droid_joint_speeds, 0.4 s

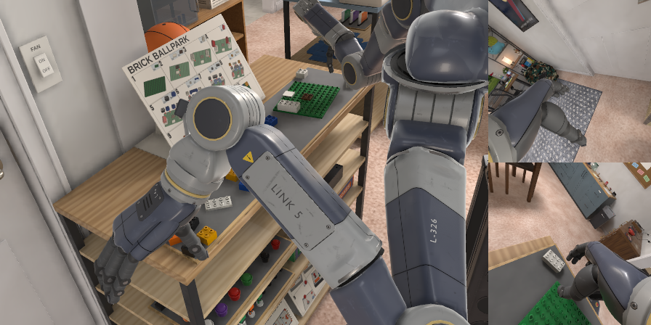R joints 54 43 -4 57 -33 -115 106, 271 -628 78, 0 0 -100, -98 -20 0, 57, tips 15 11 124, 23 83 125, 6 83 125, -10 40 66, -21 39 59. L joints 85 71 -61 119 53 -102 49, 401 410 296, 0 0 -100, -82 -57 0, 96, tips 15 12 123, 21 -106 124, 4 -106 125, -13 -107 122, -28 -104 102. Torso joints 687. Base. Camera 144 747 755, 27 -75 -60, -96 -28 -9

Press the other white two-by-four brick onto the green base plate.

[0.14, 0.25, 0.16, -0.56, -0.01, 0.15, 0.35, 0.40, 0.000, 0.000, 0.000, 0.000, 0.000, 0.000, 0.000, 0.000, 0.000, 0.000, 0.000, 0.000, 0.000, 0.000, 0.000, 0.00, 0.00, 0.00, 0.00, 0.00, 0.00, 0.00, 0.00, 0.000, 0.000, 0.000, 0.000, 0.000, 0.000, 0.000, 0.000, 0.000, 0.000, 0.000, 0.000, 0.000, 0.000, 0.000, 0.000, 0.000, 0.000, 0.000]
